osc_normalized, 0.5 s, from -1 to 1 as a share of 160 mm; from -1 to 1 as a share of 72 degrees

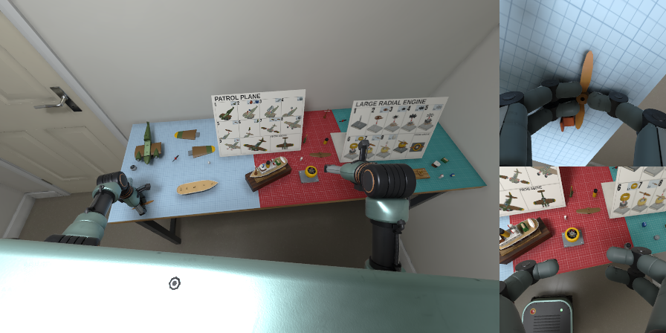R 459 -265 318, 60 -5 -80, 1 -100 8, 48, tips 0 -34 129, 12 32 130, -12 31 131. L 387 504 -1, 0 0 -100, -83 -55 0, 6, tips 0 13 129, 12 -9 130, -12 -10 130. Base. Camera 119 6 863, 51 4 -86, 8 -100 0

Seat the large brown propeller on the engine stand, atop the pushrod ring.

[0.000, 0.000, 0.000, 0.000, 0.000, 0.000, 0.24, 0.000, 0.000, 0.000, 0.000, 0.000, 0.000, 0.000, 0.000, 0.000, -0.001, -0.001, -0.008, 0.000, 0.000, 0.000, 1.00, 0.000, 0.000, 0.000, 0.000, 0.000, 0.000, 0.000, 0.006, -0.002, 0.000, 0.000, 0.000]
